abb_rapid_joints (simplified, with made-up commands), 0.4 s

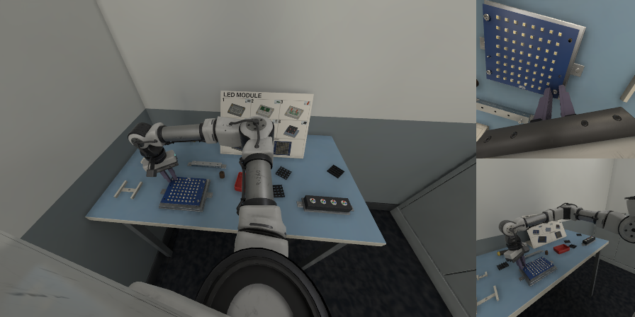R joints -7 97 -96 98 -84 89 -116, 547 407 41, 2 -11 -99, -64 76 -10, 15. Torso joints 587. Base. Camera 247 24 579, 66 20 -72, 29 -96 0
MoveAbsJ [-6.5,96.6,-96.4,97.8,-84.2,89.2,-116.3], v10, fine, tool0;
g_MoveTo 14.8;
Set_torso [587.4];
Set_base [0.0,0.0,0.0];

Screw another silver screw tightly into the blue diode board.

MoveAbsJ [-6.7,95.5,-95.5,97.6,-85.2,90.6,-164.5], v20, fine, tool0;
g_MoveTo 11.8;
Set_base [-0.1,0.0,0.0];
